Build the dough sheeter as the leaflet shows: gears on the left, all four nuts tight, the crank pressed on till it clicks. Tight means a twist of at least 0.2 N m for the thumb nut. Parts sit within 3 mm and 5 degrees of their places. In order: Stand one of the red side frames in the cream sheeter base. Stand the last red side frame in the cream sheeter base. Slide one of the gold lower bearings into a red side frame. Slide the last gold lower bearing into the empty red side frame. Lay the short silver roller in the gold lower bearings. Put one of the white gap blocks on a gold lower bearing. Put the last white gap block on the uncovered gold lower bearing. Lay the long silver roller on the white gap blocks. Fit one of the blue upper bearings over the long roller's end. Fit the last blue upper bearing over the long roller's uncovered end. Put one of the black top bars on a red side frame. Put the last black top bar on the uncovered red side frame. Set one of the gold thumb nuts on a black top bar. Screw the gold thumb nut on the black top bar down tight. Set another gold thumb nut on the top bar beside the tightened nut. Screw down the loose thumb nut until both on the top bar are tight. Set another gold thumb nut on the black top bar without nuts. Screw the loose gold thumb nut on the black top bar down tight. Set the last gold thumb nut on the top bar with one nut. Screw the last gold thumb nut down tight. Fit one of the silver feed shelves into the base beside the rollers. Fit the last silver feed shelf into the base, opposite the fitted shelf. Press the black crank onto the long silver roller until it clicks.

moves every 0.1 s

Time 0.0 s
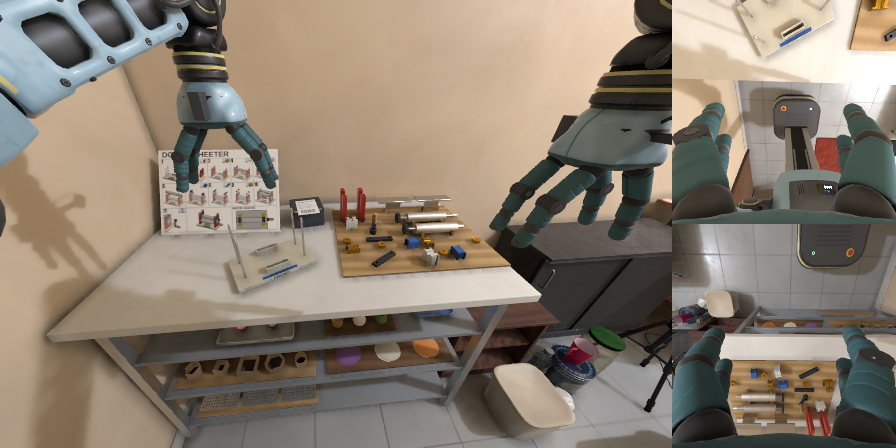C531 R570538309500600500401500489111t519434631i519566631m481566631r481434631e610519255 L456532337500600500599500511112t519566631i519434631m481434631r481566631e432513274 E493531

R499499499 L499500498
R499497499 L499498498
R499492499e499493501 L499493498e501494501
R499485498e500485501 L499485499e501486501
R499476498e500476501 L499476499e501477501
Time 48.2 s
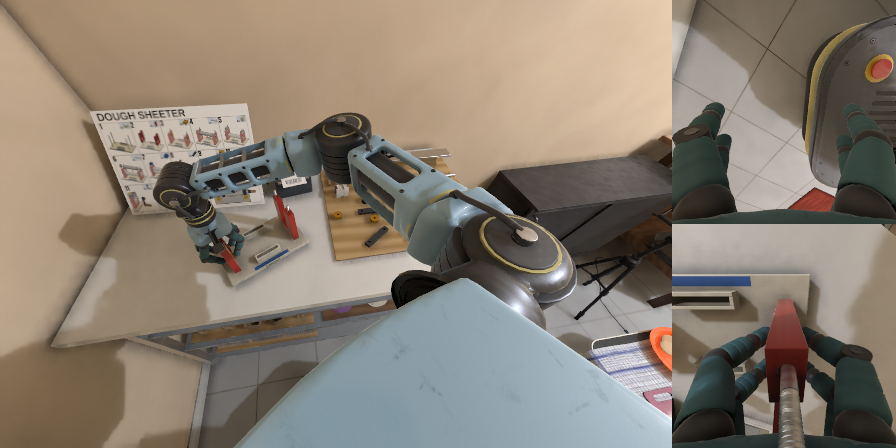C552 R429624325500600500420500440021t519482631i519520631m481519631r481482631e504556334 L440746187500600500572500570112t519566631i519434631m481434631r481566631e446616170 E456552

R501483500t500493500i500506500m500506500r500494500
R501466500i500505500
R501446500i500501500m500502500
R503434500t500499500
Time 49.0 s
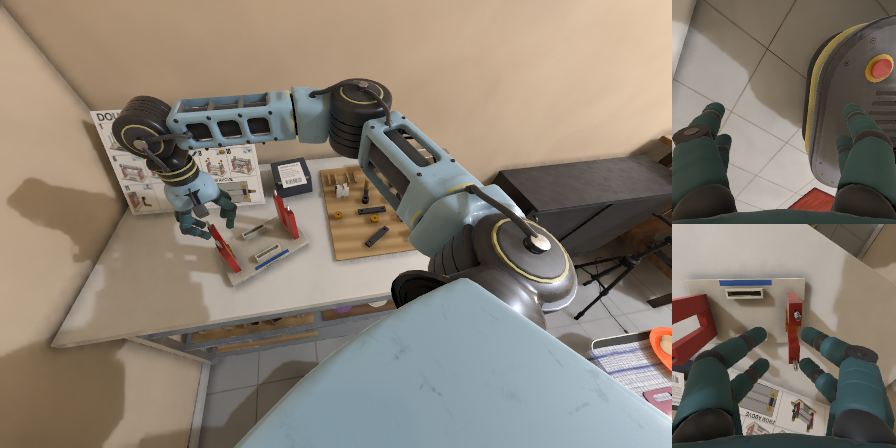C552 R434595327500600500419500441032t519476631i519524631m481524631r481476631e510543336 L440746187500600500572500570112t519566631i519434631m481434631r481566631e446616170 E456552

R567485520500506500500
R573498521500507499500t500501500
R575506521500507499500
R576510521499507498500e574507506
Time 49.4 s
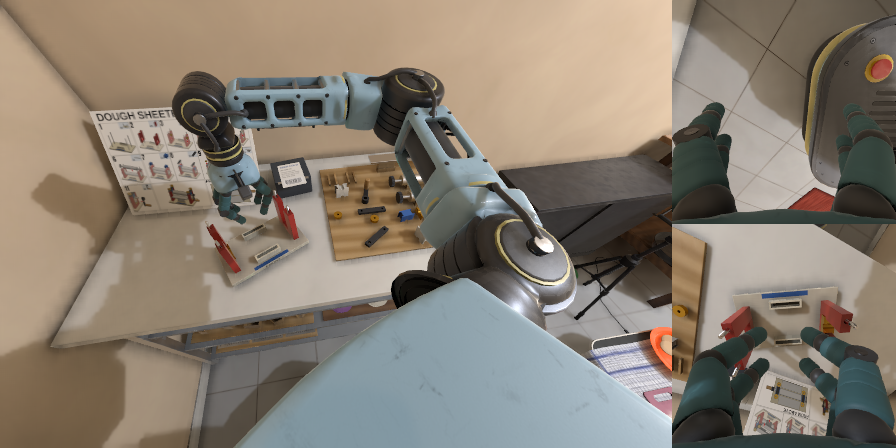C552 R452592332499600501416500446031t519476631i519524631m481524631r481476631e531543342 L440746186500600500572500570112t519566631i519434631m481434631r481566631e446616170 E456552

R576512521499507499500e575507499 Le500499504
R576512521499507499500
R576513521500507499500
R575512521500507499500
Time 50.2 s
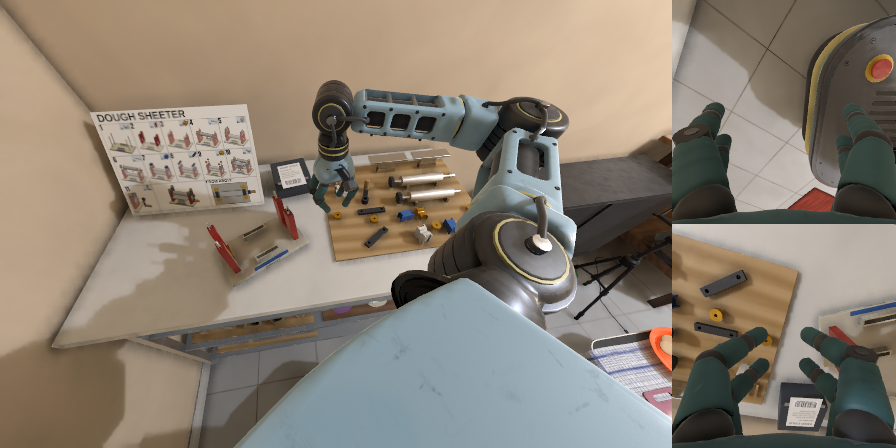C552 R501600347499600500408499460031t519477631i519524631m481524631r481476631e576550331 L440746186500600500572500570112t519566631i519434631m481434631r481566631e445617171 E456552

R576512520500507499500
R576512520500507499500
R575511521500507499500e540510453
R575511521500507499500e534509455
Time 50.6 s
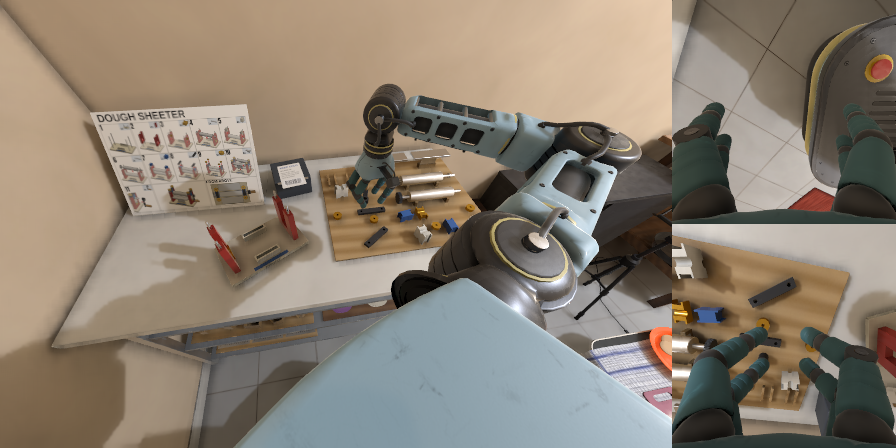C552 R521603353499600500406499466031t519477631i519524631m481524631r481476631e591553317 L440746187500600500572500570112t519566631i519434631m481434631r481566631e445617171 E456552

R575512521500507499500e528511457
R575513521500507498500
R575514520500507498500
R573518520500507498500
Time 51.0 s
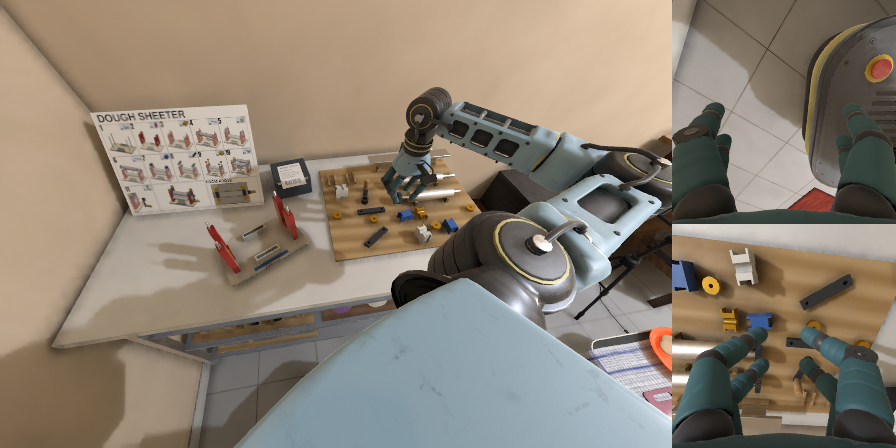C552 R547607360499600500403499474031t519477631i519524631m481524631r481476631e599556305 L440746187500600500572500570112t519566631i519434631m481434631r481566631e445617171 E456552

R565528517501507499500
R554538514501506499500e506503485
R538544510e503504492
R523543506
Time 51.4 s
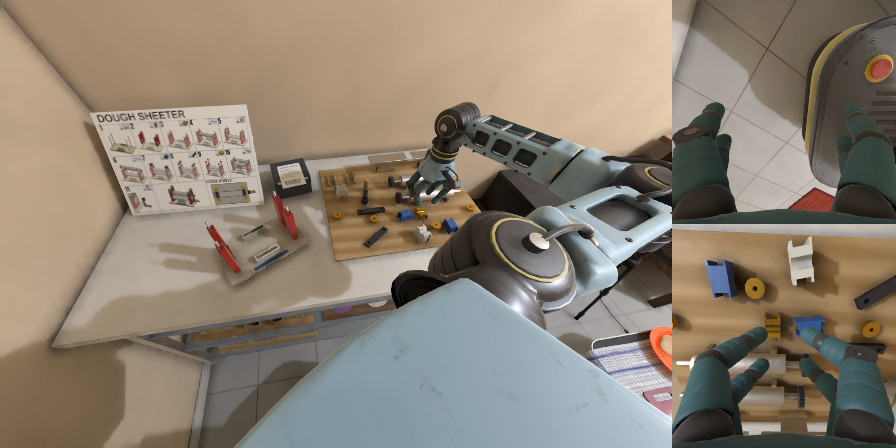C552 R565617365499600500402499481031t519477631i519524631m481524631r481476631e602556299 L440746187500600500572500570112t519566631i519434631m481434631r481566631e445617171 E456552

R512531502
R505518500501501499500
hold
hold
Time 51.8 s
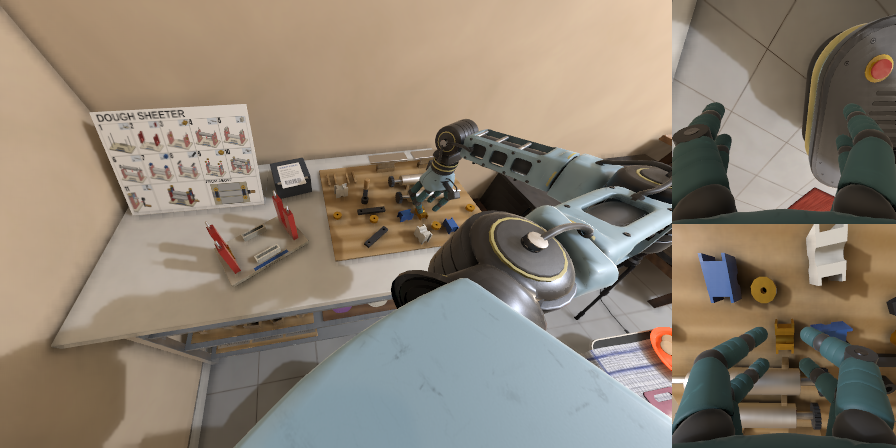C552 R568625366500600500402500482031t519477631i519524631m481524631r481476631e602556299 L440746186500600500572500570112t519566631i519434631m481434631r481566631e445617170 E456552

hold
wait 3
R498499499
R497499499
hold
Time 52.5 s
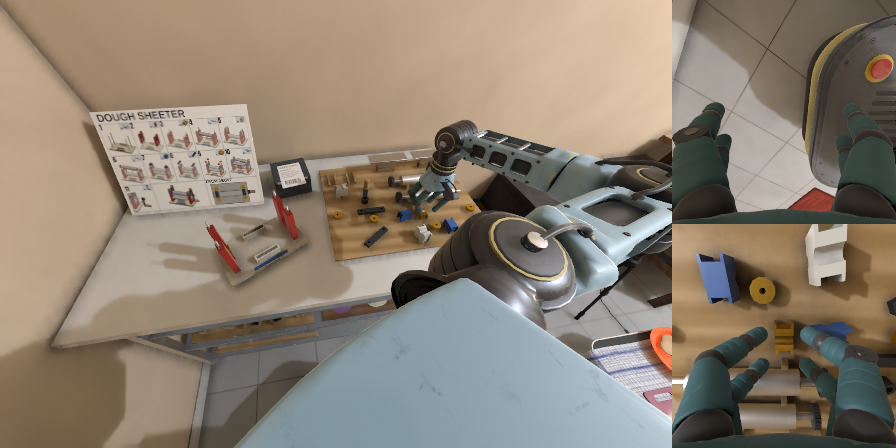C552 R568625366500600500402500482031t519477631i519524631m481524631r481476631e602556299 L440746187500600500572500570112t519566631i519434631m481434631r481566631e445617170 E456552

hold
hold
hold
R500508500499499500500
R500516500
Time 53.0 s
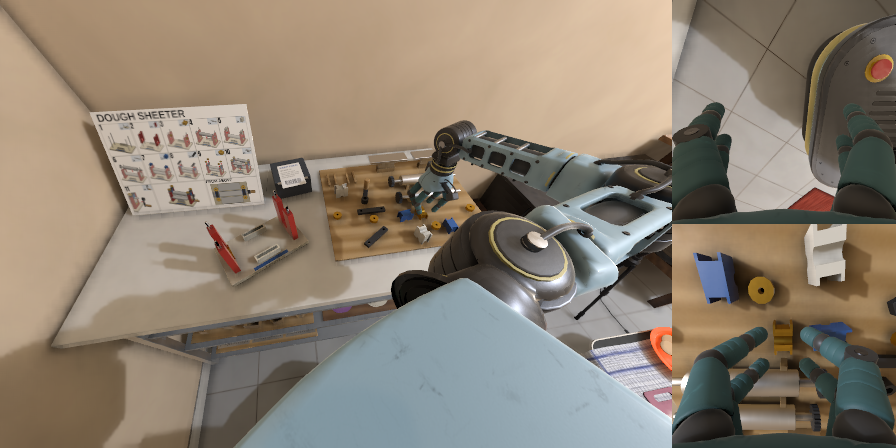C552 R567626366500600500402500482031t519477631i519524631m481524631r481476631e602556299 L440746187500600500572500570112t519566631i519434631m481434631r481566631e445617170 E456552

R500521500
R500520500t500501500
R500513500t500504499i500495499m500495499r500506499
Rt500505500i500496500m500496500r500505500
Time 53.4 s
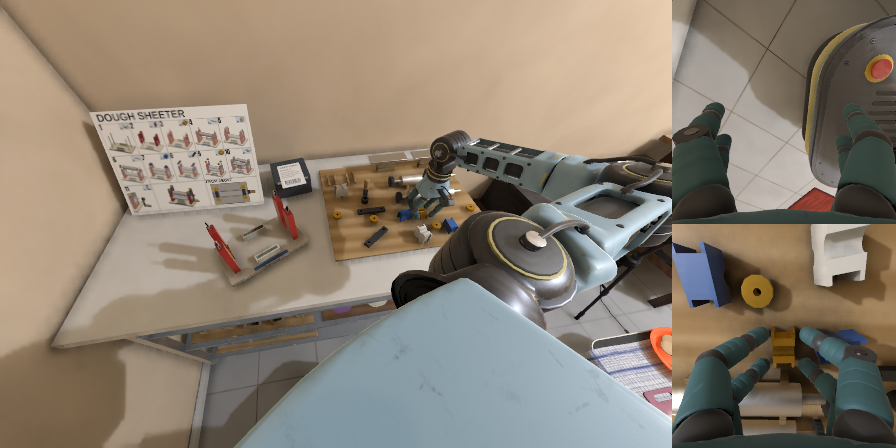C552 R567632366500600499402500481029t519478631i519523631m481523631r481477631e601556301 L440746186500600500572500570112t519566631i519434631m481434631r481566631e445617170 E456552

R500502499t500505500i500496500m500496500
Rt500505500i500496500m500496500r500504500
Rt500505500i500496500m500496500r500504500
Rt499500500i500501500m500496500r500505500
Rt500502499i500497499m500498499r500503499
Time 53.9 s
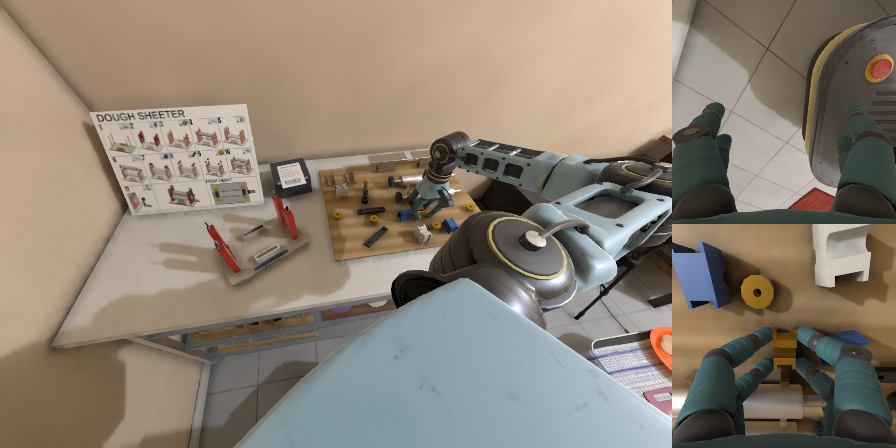C552 R568633366500600499402500481020t519483632i519520631m481519631r481482631e601556301 L440746187500600500572500570112t519566631i519434631m481434631r481566631e445617170 E456552

Rt500506497i500491497m500492497r500508497
Rt500510496i500485495m500487495r500513495
Ri500485495m500486495r500514495
R499496499t500509497r500513495
R497483499e501502497
R492468498500499500500e502502495
R479455496500497500500e501501498
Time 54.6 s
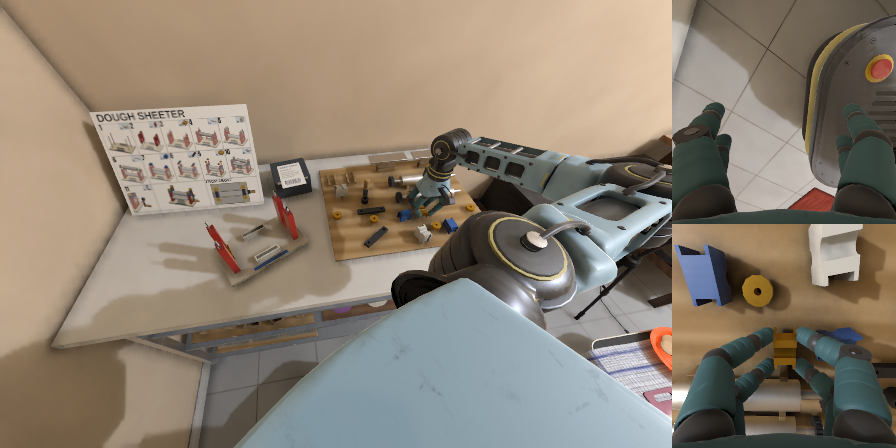C552 R567629366500600500402500481018t519484630i519518631m481518630r481484631e601556300 L440746186500600500572500570112t519566631i519434631m481434631r481566631e445617170 E456552

R465450494500494500500
R450456491500493500500
R438465490500491500500
R431474489500491500500
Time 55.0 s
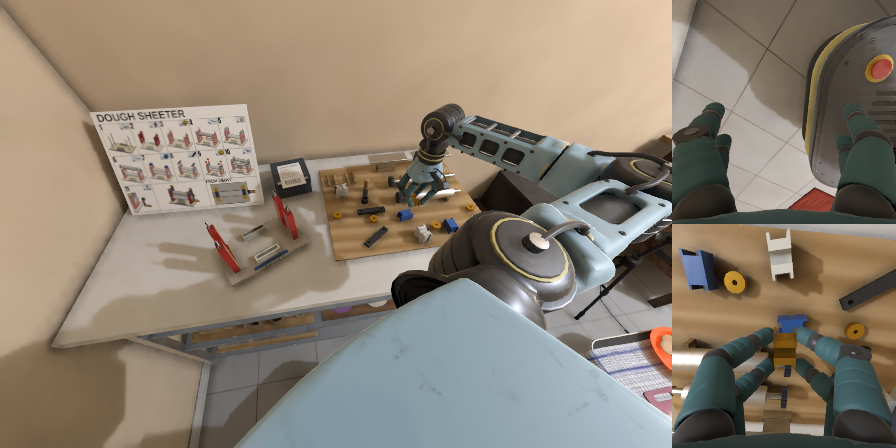C552 R556616365500600500403500476018t519484630i519518631m481518630r481484631e600555304 L440746187500600500572500570112t519566631i519434631m481434631r481566631e445617170 E456552

R428479488500491500500
R427481487500491500500
R426482487500491500500
R426482487500491500500
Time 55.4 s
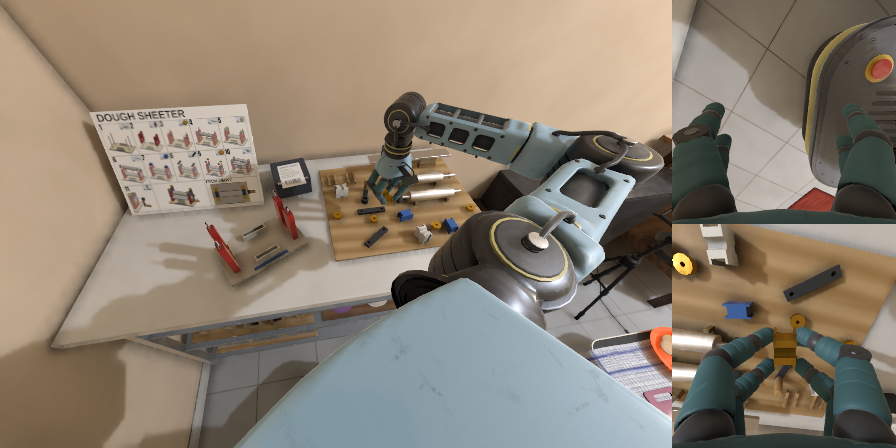C552 R532609361501600500406501465018t519484630i519518631m481518630r481484631e593553316 L440746186500600500572500570112t519566631i519434631m481434631r481566631e445617170 E456552

R426482487499491501500
R426482488499491501500
R426482488500491501500e449490539
R426482487500491501500e444487536
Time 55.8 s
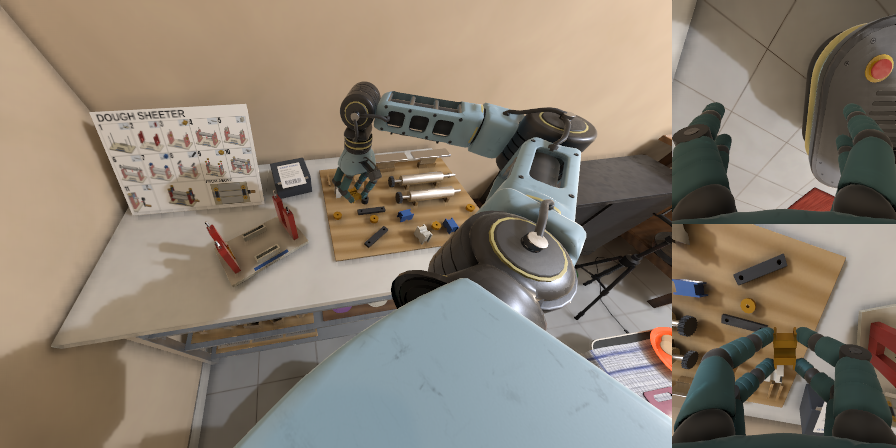C552 R512604358501600500410501457018t519484630i519518631m481518630r481484631e579551329 L440746186500600500572500570112t519566631i519434631m481434631r481566631e445617170 E456552

R426482487500491501500
R426482487500491501500
R426481487500491501500
R427482487500492501500
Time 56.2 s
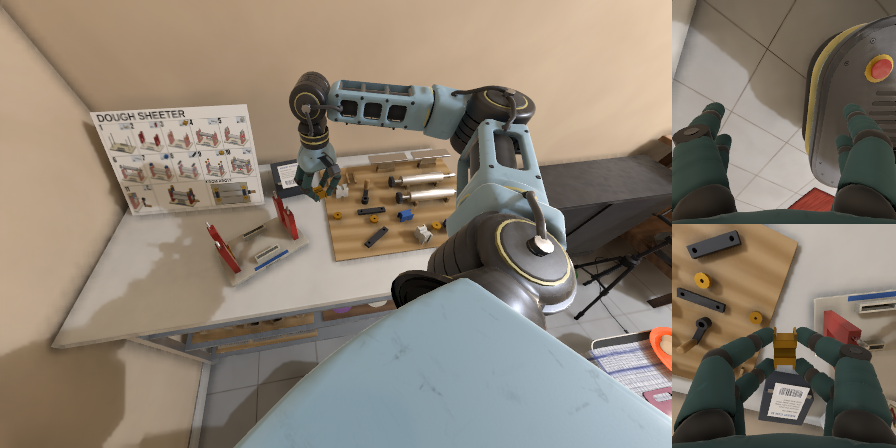C552 R489599355501600499414501449018t519484630i519518631m481518630r481484631e560547339 L440746186500600500572500570112t519566631i519434631m481434631r481566631e445617171 E456552

R431484488500492501500
R443497489500494501500
R457511492501495501500
R475522495e476504502
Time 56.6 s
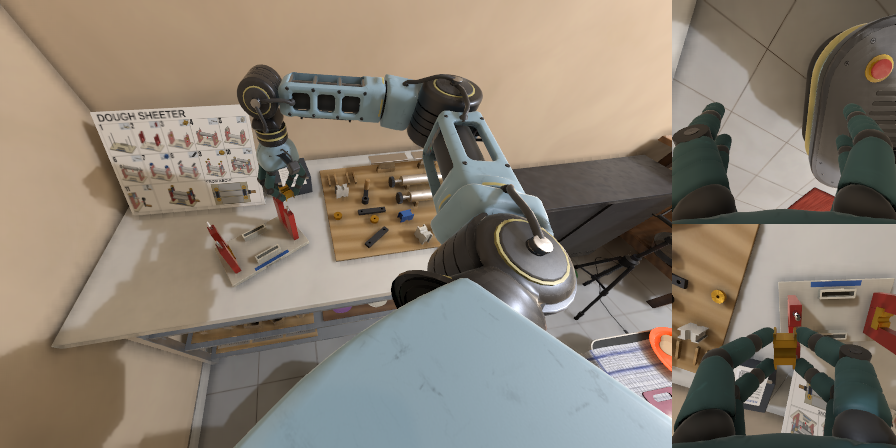C552 R467596351501600499419501442018t519484630i519518631m481518630r481484631e542545342 L440746186500600500572500570112t519566631i519434631m481434631r481566631e446617171 E456552

R488524497e488505501
R496518498e497502500
Re500502500
hold
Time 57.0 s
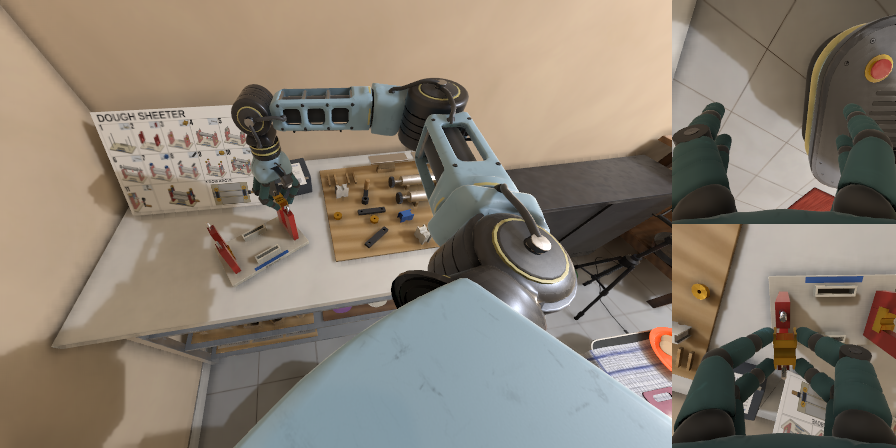C552 R464603351501600500420501441018t519484630i519518631m481518630r481484631e539546342 L440746186500600500572500570112t519566631i519434631m481434631r481566631e446617170 E456552

hold
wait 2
R501499500
R502499500
hold
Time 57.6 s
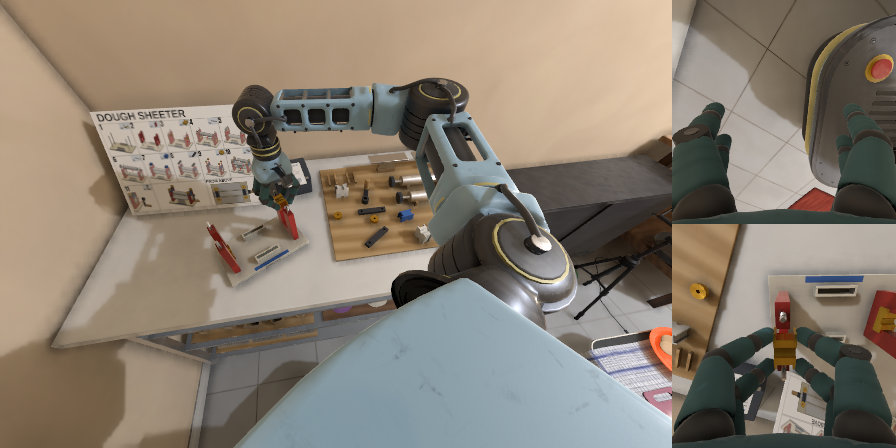C552 R464603351500600500420500441018t519484630i519518631m481518630r481484631e540546342 L440746186500600500572500570112t519566631i519434631m481434631r481566631e446617170 E456552

hold
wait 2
R501500499
R501501499
R501503499500499500500
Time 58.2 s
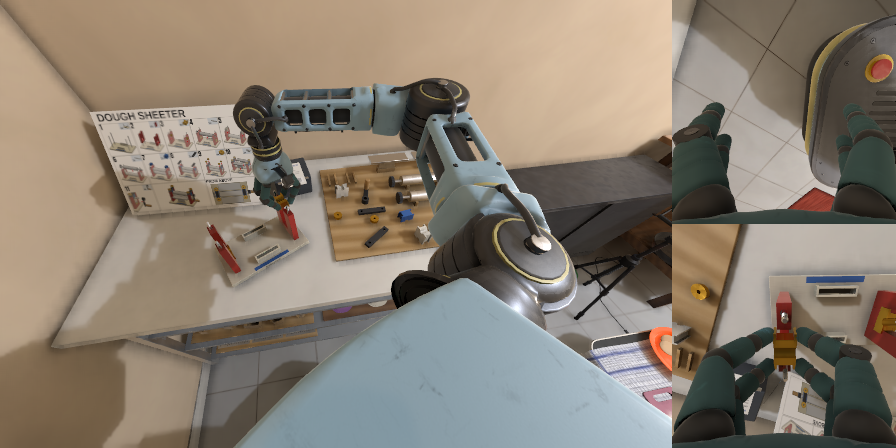C552 R464603351500600500420500441018t519484630i519518631m481518630r481484631e540546342 L440746186500600500572500570112t519566631i519434631m481434631r481566631e446617170 E456552

R501504499
R501505499
R501505499
hold
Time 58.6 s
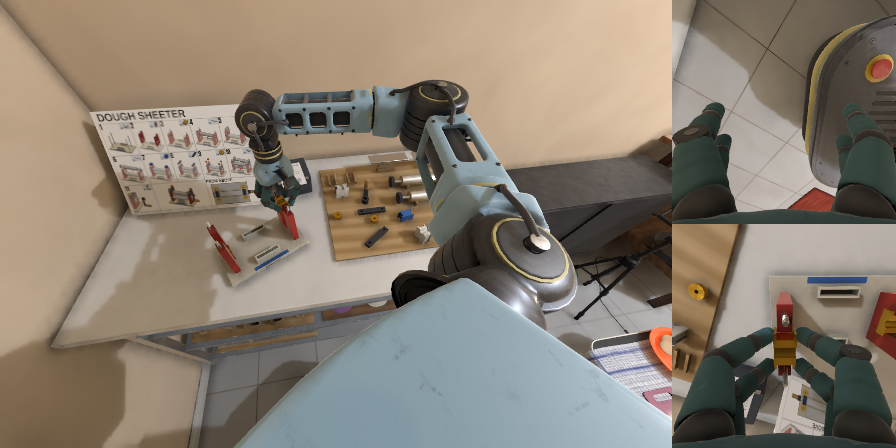C552 R464605351500600500420500440018t519484630i519518631m481518630r481484631e540547343 L440746186500600500572500570112t519566631i519434631m481434631r481566631e446617170 E456552

hold
hold
hold
R501512499
R501524499
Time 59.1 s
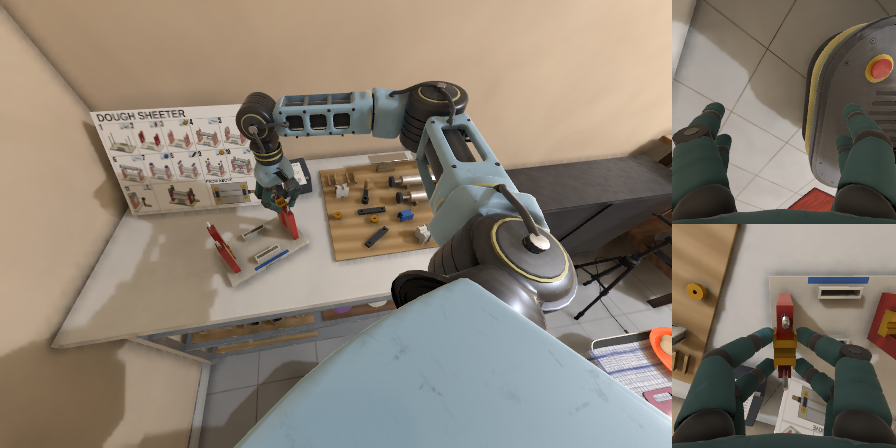C552 R464607351501600500420500440018t519484630i519518631m481518630r481484631e540547343 L440746186500600500572500570112t519566631i519434631m481434631r481566631e446617170 E456552

R501535499t500508498m499486495r499513495
R500539499
R500536499
R500532499
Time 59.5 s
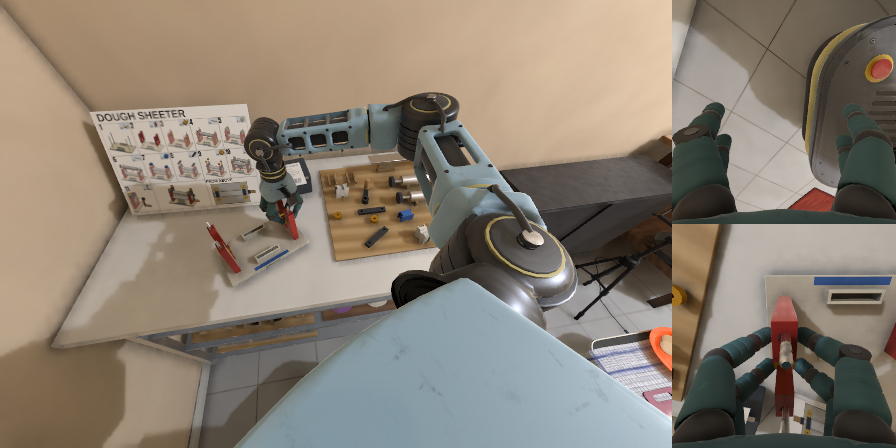C552 R464619351501600500420500440018t519484631i519518631m481518630r481484631e539552343 L440746186500600500572500570112t519566631i519434631m481434631r481566631e446617170 E456552

R501525499
R501518499
R501510499
hold
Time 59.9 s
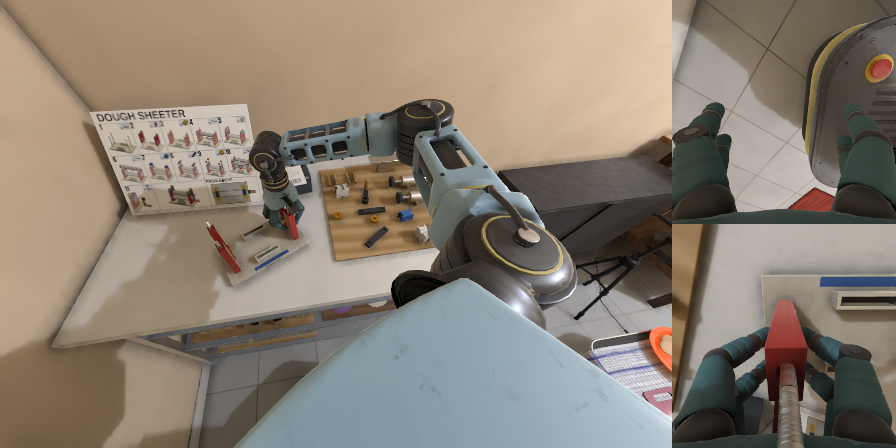C552 R464625351500600500420500440018t519484631i519518631m481518630r481484631e539554343 L440746186500600500572500570112t519566631i519434631m481434631r481566631e446617170 E456552

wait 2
Rt500504499i500493498m500493498r500507498
R500500499500501500500t500500501i500501500m500501500r500499500
Rt500498500i500502500m500502500r500498500
R500498500500500500500t500496500i500504500m500504500r500496500
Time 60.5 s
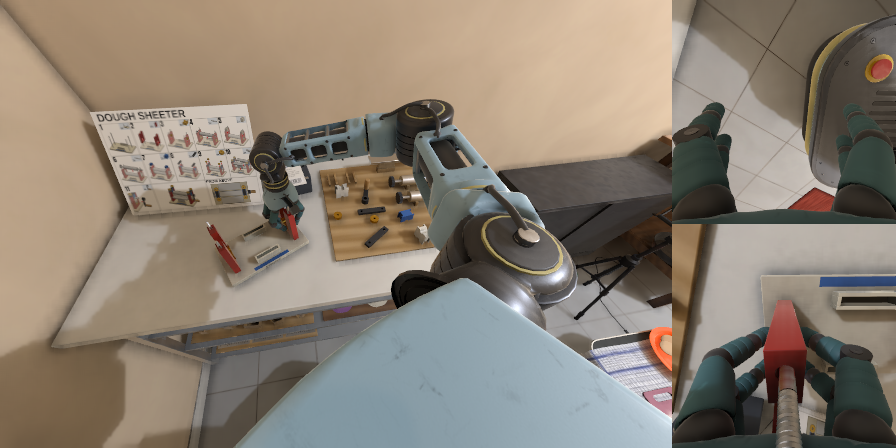C552 R464625351500600500420500440021t519482632i519520631m481519631r481482631e539554343 L440746186500600500572500570112t519566631i519434631m481434631r481566631e446617170 E456552

R500484500t500493499i500506500m500506500r500494500
R501466500i500504500m500505500
R501447499i500502500m500502500r500497500
R503435499t500499500e507475499
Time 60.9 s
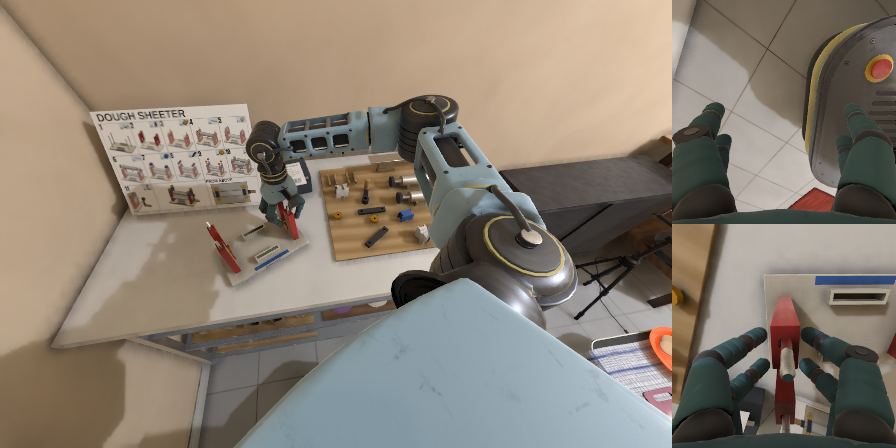C552 R464617351500600500420500440032t519476631i519524631m481524631r481476631e540552343 L440746186500600500572500570112t519566631i519434631m481434631r481566631e446617170 E456552

R509430502500497500500
R520431505500494500500
R537445510500489500500
R553462515500485500500t500494500i500506500m500506500r500493500
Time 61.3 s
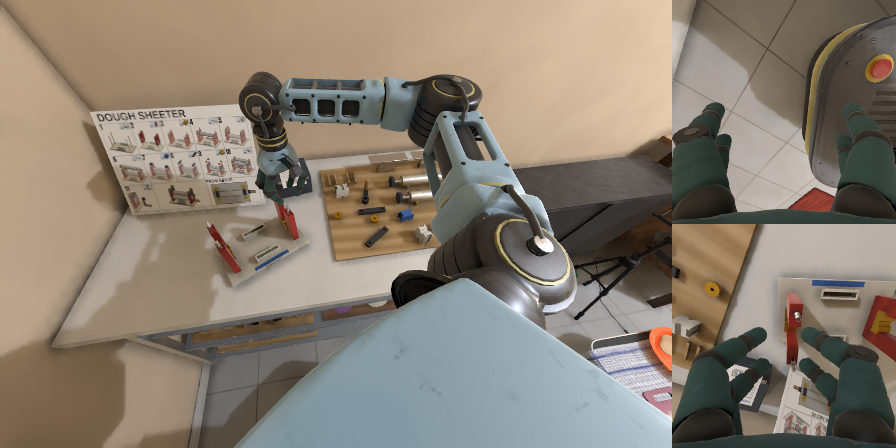C552 R469596352499600500423500436032t519476631i519524631m481524631r481476631e545545342 L440746186500600500572500570112t519566631i519434631m481434631r481566631e446617170 E456552

R565482518500483499500t500490500i500510500m500510500r500490500
R571496520500481499500r500491500
R574505521500481499500
R575509521500480499500
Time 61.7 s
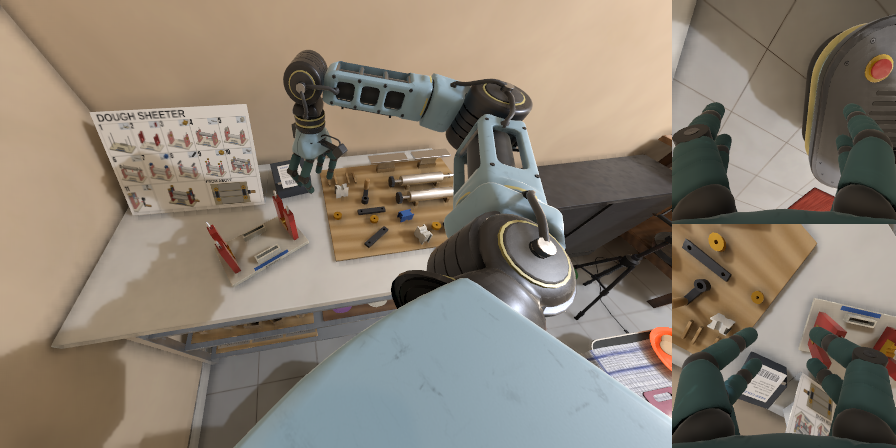C552 R489592358499600500437500422050t519466631i519533631m481533631r481467631e563546338 L440746186500600500572500570112t519566631i519434631m481434631r481566631e445617170 E456552

R575510520500480499500
R574510520500480499500
R574510520500481499500
R574511520500481499500
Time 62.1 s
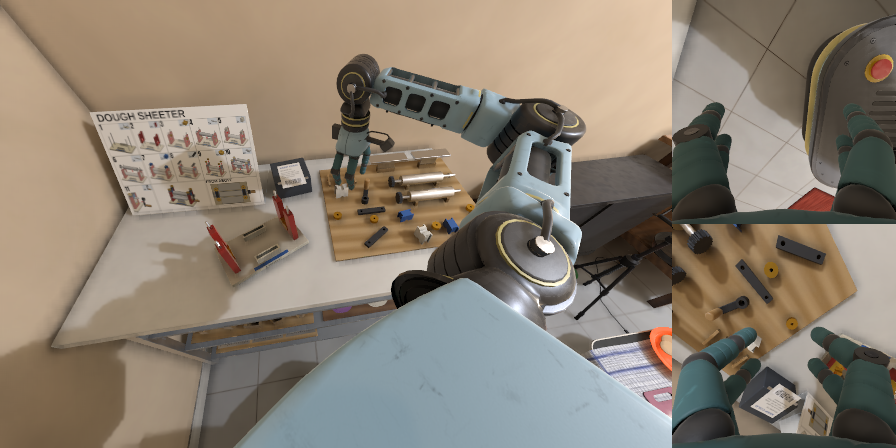C552 R512596365499600500455499411051t519466631i519534631m481534631r481466631e579550329 L440746186500600500572500570112t519566631i519434631m481434631r481566631e445617170 E456552

R575511520500481499500
R575511521500480499500
R575510521501480499500e526510470
R575510521501480499500 Le500500501
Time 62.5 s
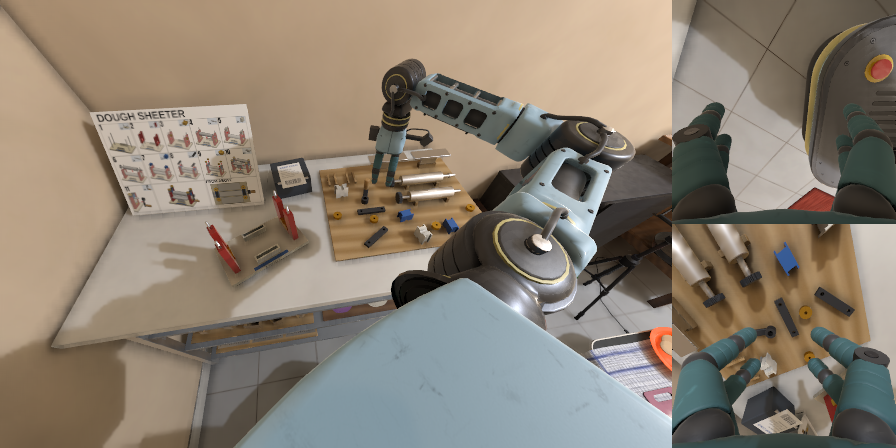C552 R535599372499600499475499403051t519466631i519534631m481534631r481466631e590553319 L440746187500600500572500570112t519566631i519434631m481434631r481566631e445617170 E456552

R575510520501480499500
R575511520501481499500e515506479
R574513520501481499500e511507483
R572517520501481499500
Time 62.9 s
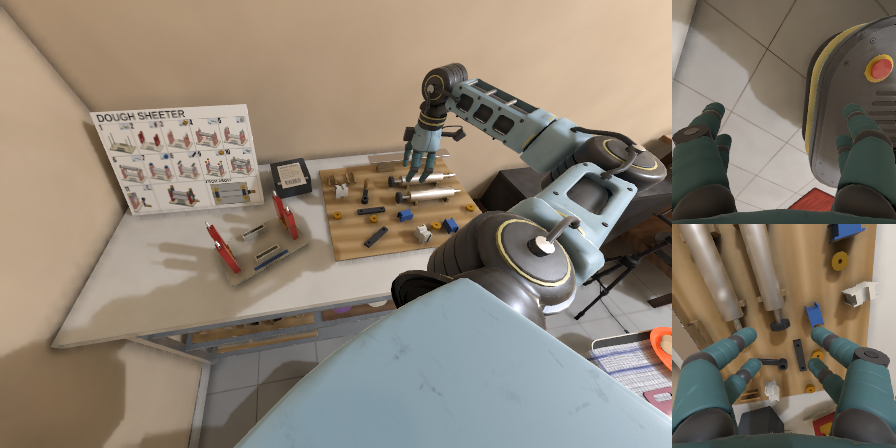C552 R558602379498600500495499400051t519466631i519534631m481534631r481466631e595555312 L440746186500600500572500570112t519566631i519434631m481434631r481566631e445617170 E456552

R563527517501482498500
R552537514501484498500
R536543509501489498500
R523542505501493499500
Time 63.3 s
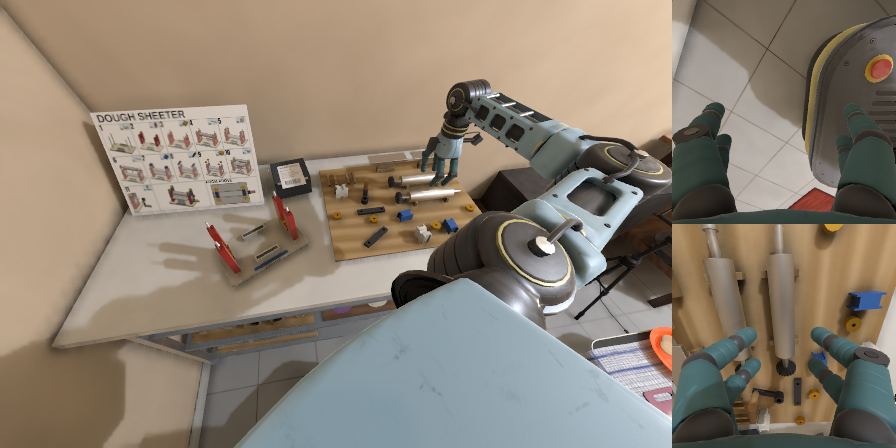C552 R575613384499600499513499401051t519466631i519534631m481534631r481466631e596556310 L440746187500600500572500570112t519566631i519434631m481434631r481566631e445617171 E456552

R512531502
hold
hold
hold
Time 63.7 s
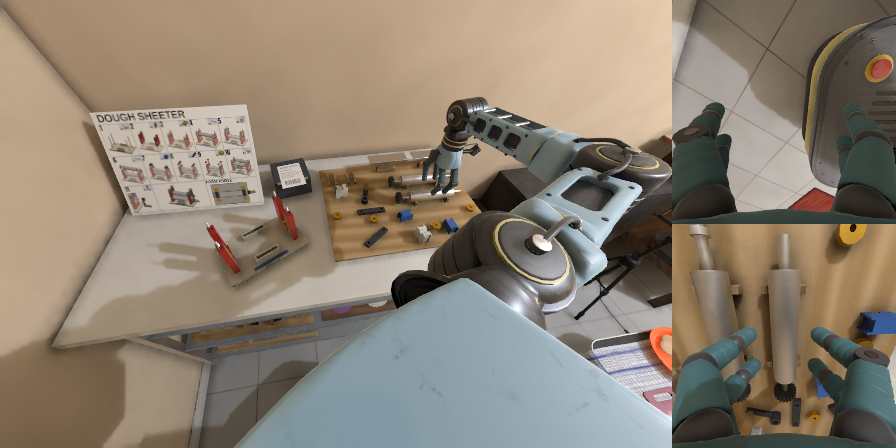C552 R578620384499600500516500401051t519466631i519534631m481534631r481466631e596556311 L440746186500600500572500570112t519566631i519434631m481434631r481566631e445617171 E456552

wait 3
R499499499
hold
hold
R499507498
R498515498
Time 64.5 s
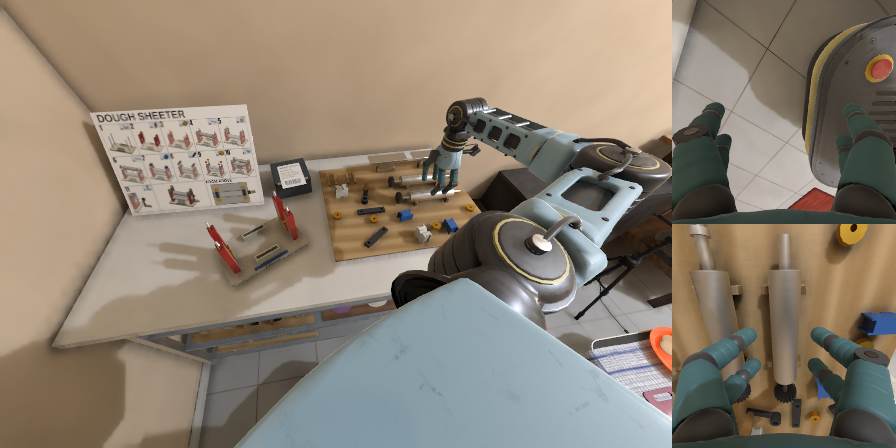C552 R578620384500600500516500401051t519466631i519534631m481534631r481466631e596556311 L440746186500600500572500570112t519566631i519434631m481434631r481566631e445617171 E456552

R498522498
R499523499
R499521499
R500516499t500505500i500495500m500495500r500505500
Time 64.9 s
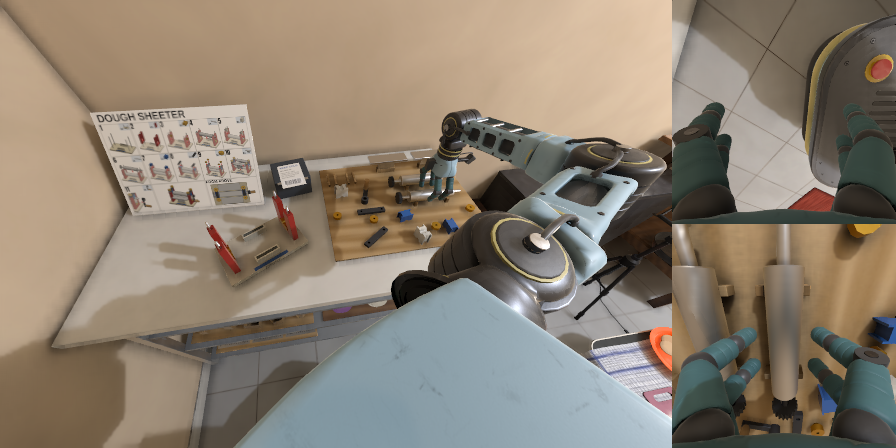C552 R578628384500600500516500401051t519466631i519534631m481534631r481466631e595556312 L440746186500600500572500570112t519566631i519434631m481434631r481566631e445617171 E456552

R500510498500501500500e499504501
R500505499t500505500i500495500r500505500
Rt500505500i500495500m500496500r500505500
Rt500505500i500495500m500496500r500505500
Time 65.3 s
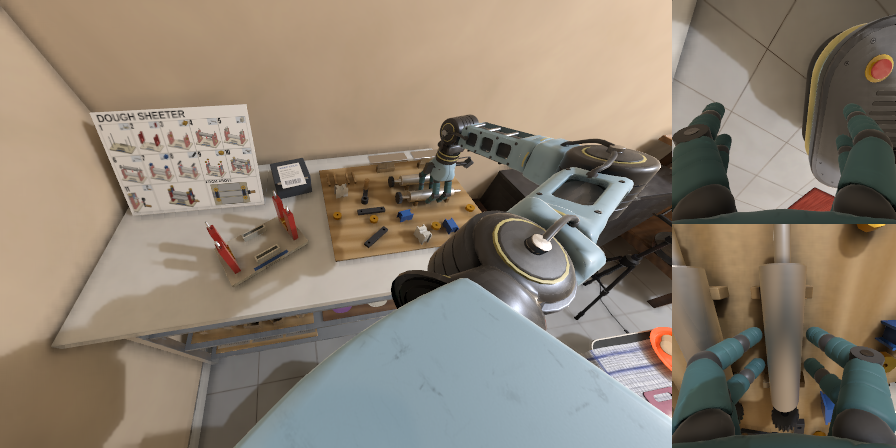C552 R578631384500600500515500401040t519472631i519529631m481529631r481472631e595556312 L440746186500600500572500570112t519566631i519434631m481434631r481566631e445617171 E456552

R499499499t500505500i500495500m500496500r500505500
Rt500505500i500495500m500496500r500505500
Rt500501500i500495500m500496500r500505500
Rt500499500i500501500m500499500r500501500
Rt500510497i500486496m500487497r500514496
Rt500520493i500473489m500474490r500527489
Rt500526489i500464482m500465483r500537481
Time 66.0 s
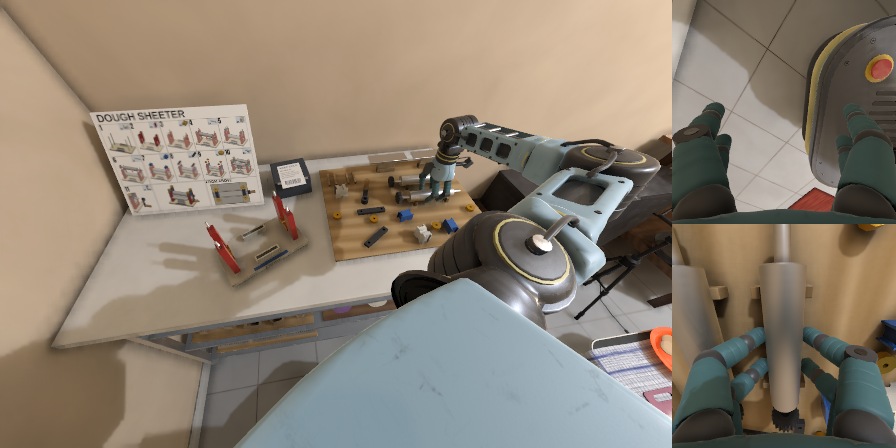C552 R578631384500600500515500401029t519478630i519523631m481524631r481478631e595556312 L440746186500600500572500570112t519566631i519434631m481434631r481566631e445617170 E456552

Rt500524490r500535482
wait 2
R498483498
R496466497
R490448495500498500500
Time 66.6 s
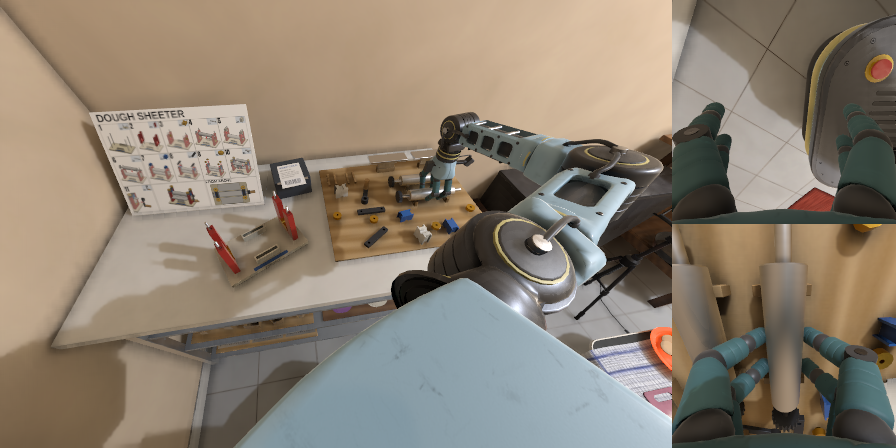C552 R577629384500600500515500401029t519478630i519523631m481524631r481478631e595556311 L439746186500600500572500570112t519566631i519434631m481434631r481566631e445617170 E456552

R483437492500497499500
R471436489500495500500e502500496
R460441485500494500500
R449452481500493500500
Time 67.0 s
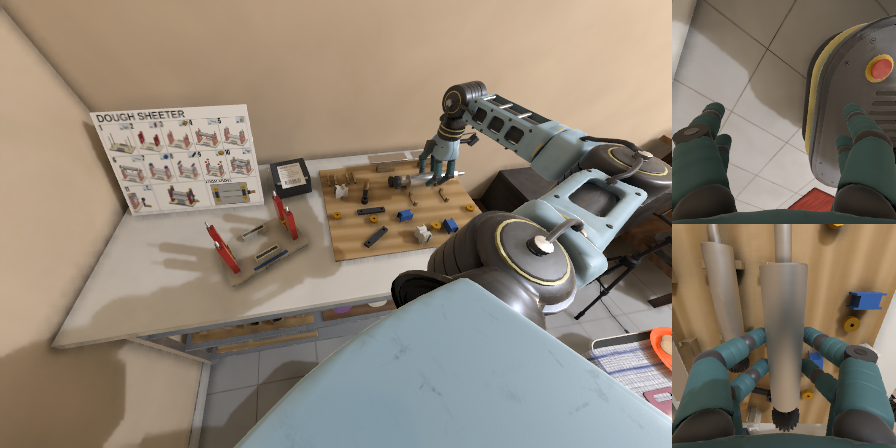C552 R570609381500600500519500402029t519478630i519523631m481524631r481478631e596556309 L439746186500600500572500570112t519566631i519434631m481434631r481566631e445617170 E456552

R441463478500493500500
R435475476500493500500
R432483475499493500500
R430488474499493500500
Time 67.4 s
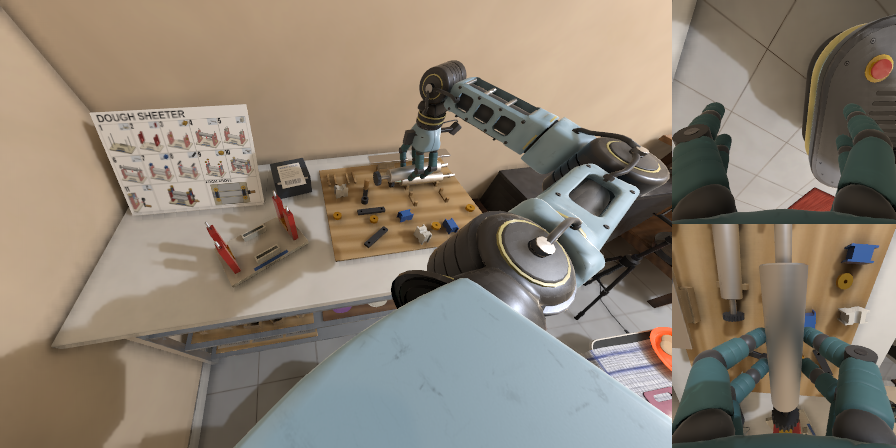C552 R551600375501600500526500404029t519478630i519523631m481524631r481478631e595554313 L440746186500600500572500570112t519566631i519434631m481434631r481566631e445617170 E456552

R429490473499493501500
R428491473500493501500
R428492473499493501500
R429492473500493501500
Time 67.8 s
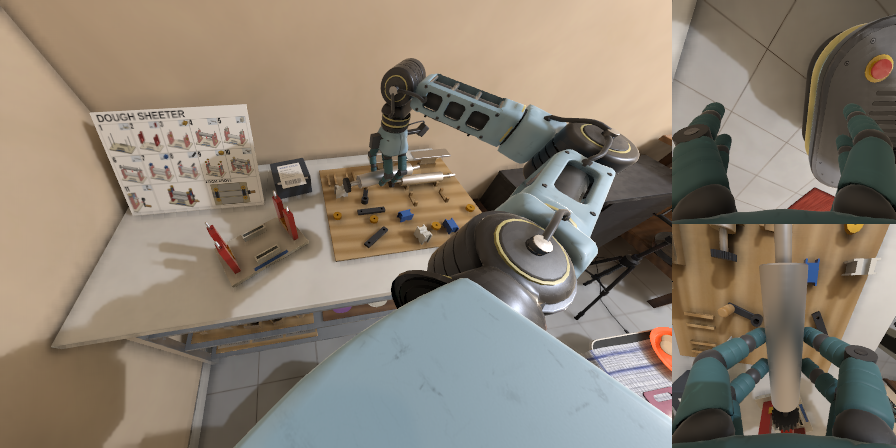C552 R532598368501600500533500405029t519478630i519523631m481524631r481478631e588552320 L440746186500600500572500570112t519566631i519434631m481434631r481566631e445617170 E456552

R429492473499493501500
R429492472500493501500
R429492472500492501500e455490531
R429492472500492501500e452487529
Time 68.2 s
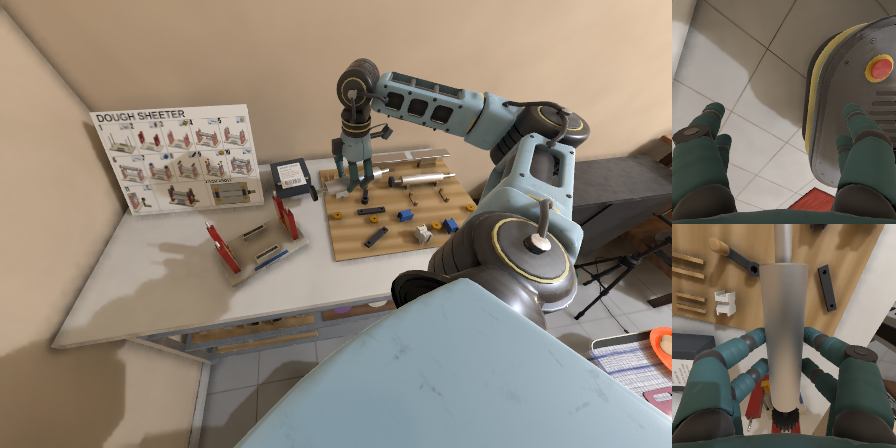C552 R507596359501600500540500409029t519478630i519523631m481524631r481478631e577550330 L440746186500600500572500570112t519566631i519434631m481434631r481566631e445617170 E456552

R429491473500492501500
R429491473500493501500
R429491473500493501500
R429492472500493501500
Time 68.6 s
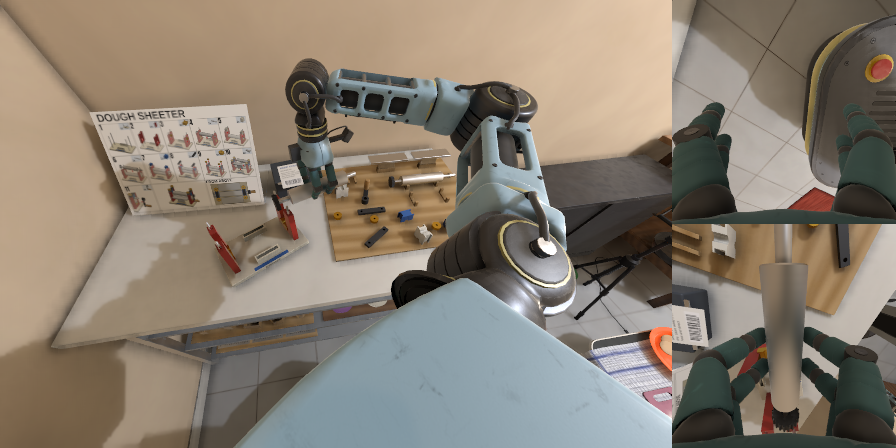C552 R485594351501600500548500412029t519478630i519523631m481524631r481478631e560546339 L440746186500600500572500570112t519566631i519434631m481434631r481566631e445617170 E456552

R429492473500493501500
R429492472500493501500
R429494473500493501500e431491502
R432505473500493501500e433494497
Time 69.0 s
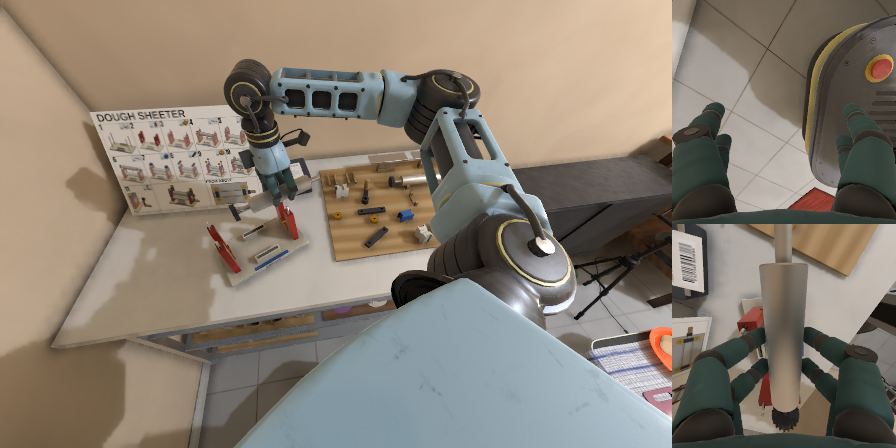C552 R466592345501600500553499415029t519478630i519523631m481524631r481478631e539543342 L440746186500600500572500570112t519566631i519434631m481434631r481566631e446617170 E456552

R438518476500494501500
R454536481500495501500
R471550488
R486555493
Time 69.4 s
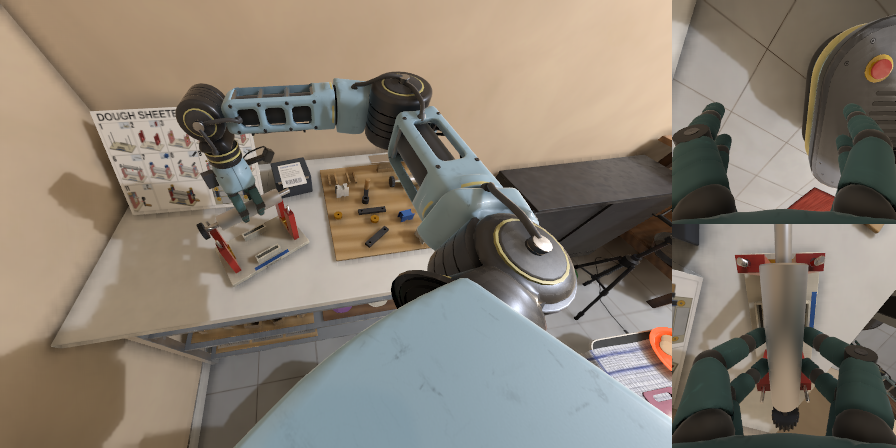C552 R448600338501600499559499419029t519478630i519523631m481524631r481478631e524545341 L440746186500600500572500570112t519566631i519434631m481434631r481566631e446616170 E456552

R495552497
R499543498t500522491m500465482
R500532499
R500520499
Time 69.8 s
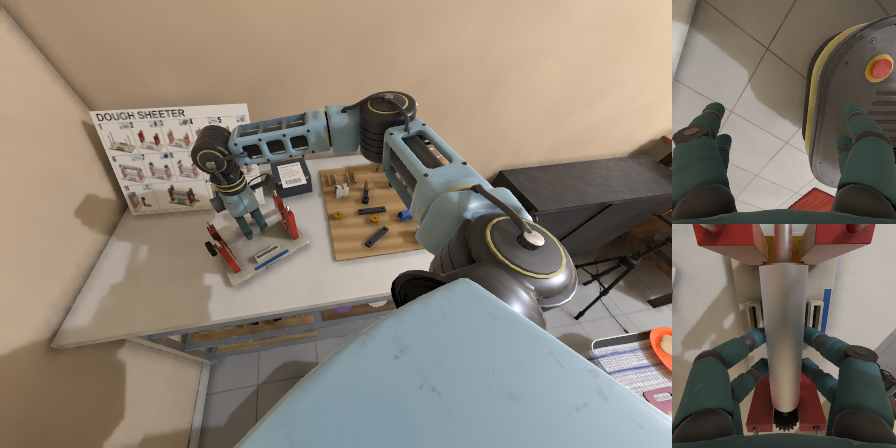C552 R446616337501600499559499420029t519478630i519523631m481523631r481478631e521551340 L440746186500600500572500570112t519566631i519434631m481434631r481566631e446616170 E456552

hold
hold
hold
hold
hold
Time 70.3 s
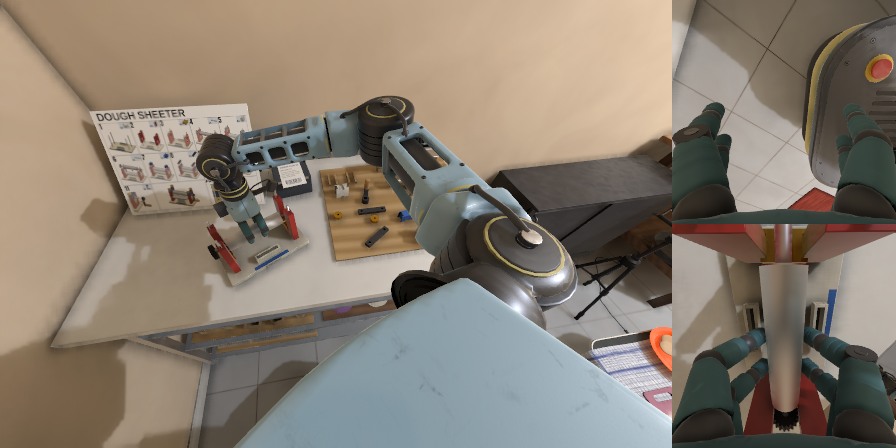C552 R446618337500600499559499420029t519478630i519523631m481523631r481478631e521552340 L440746186500600500572500570112t519566631i519434631m481434631r481566631e446616170 E456552

hold
R502498499
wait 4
R500499499
R500500498500500501500
